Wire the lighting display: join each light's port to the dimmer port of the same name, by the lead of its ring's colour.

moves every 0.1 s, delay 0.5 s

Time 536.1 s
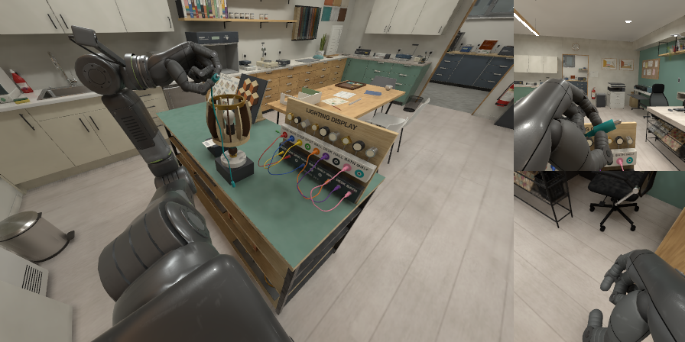C541 R673622237514585551583517447015t517526606i517568608m506543574r490540566l478539560e587621195 L478524352586548482452562437001t518465606i519444608m506455562r490457555l478458551e439593342 E552540

hold
hold
hold
hold
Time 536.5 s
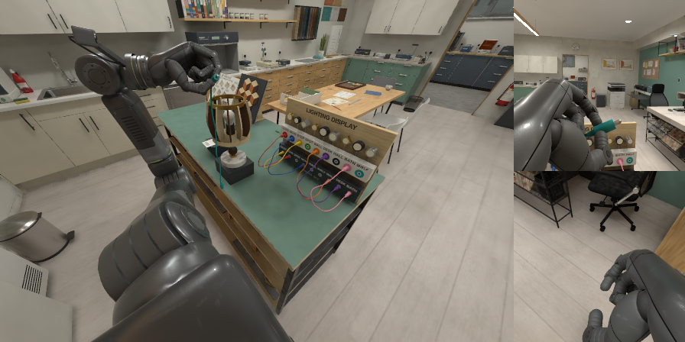C541 R673622237514585551583517447015t517526606i517568608m506543574r490540566l478539560e587621195 L478524352586548482452562437001t518465606i519444608m506455562r490457555l478458551e439593342 E552540

hold
hold
hold
hold
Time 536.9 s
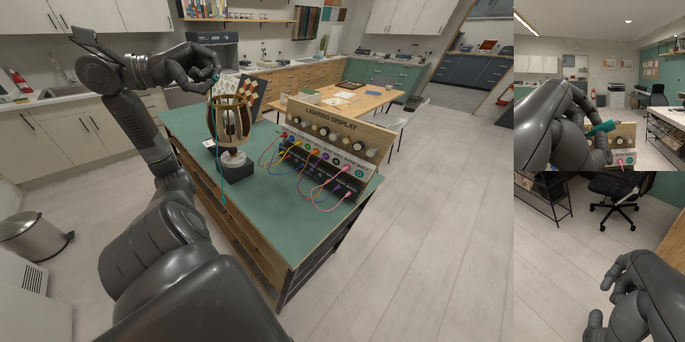C541 R673622237514585551583517447015t517526606i517568608m506543574r490540566l478539560e587621195 L478524352586548482452562437001t518465606i519444608m506455562r490457555l478458551e439593342 E552540

hold
hold
hold
L503500501500499500500
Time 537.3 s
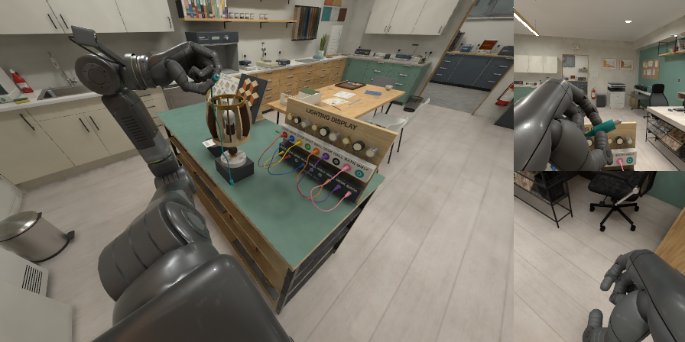C541 R673622237514585551583517447015t517526606i517568608m506543574r490540566l478539560e587621195 L478524352586548482452562437001t518465606i519444608m506455562r490457555l478458551e439593342 E552540

L505501504500497500500
L507502507500495500500
L509503510500493500500
L512505513500491500500
